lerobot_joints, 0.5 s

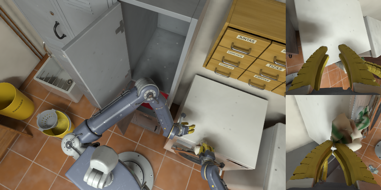R joints 47 77 -72 132 -159 51 141, 510 -338 948, 65 28 -71, -73 -4 -69, 2. L joints 112 -16 -138 107 45 -56 -164, 561 -190 962, 62 -38 -69, 9 -84 54, 32. Camera 131 -128 2229, 31 25 -92, 60 -80 -1
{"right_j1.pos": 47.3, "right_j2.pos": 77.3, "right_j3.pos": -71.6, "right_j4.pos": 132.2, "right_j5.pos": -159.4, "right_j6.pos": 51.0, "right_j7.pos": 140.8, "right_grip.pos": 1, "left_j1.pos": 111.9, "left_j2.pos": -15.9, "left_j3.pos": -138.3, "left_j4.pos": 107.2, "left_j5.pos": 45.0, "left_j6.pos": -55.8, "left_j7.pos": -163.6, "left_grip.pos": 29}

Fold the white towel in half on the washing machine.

{"right_j1.pos": 48.3, "right_j2.pos": 74.3, "right_j3.pos": -71.2, "right_j4.pos": 129.8, "right_j5.pos": -159.9, "right_j6.pos": 53.2, "right_j7.pos": 138.6, "right_grip.pos": 0, "left_j1.pos": 111.8, "left_j2.pos": -15.9, "left_j3.pos": -138.3, "left_j4.pos": 107.2, "left_j5.pos": 45.0, "left_j6.pos": -55.8, "left_j7.pos": -163.6, "left_grip.pos": 27}
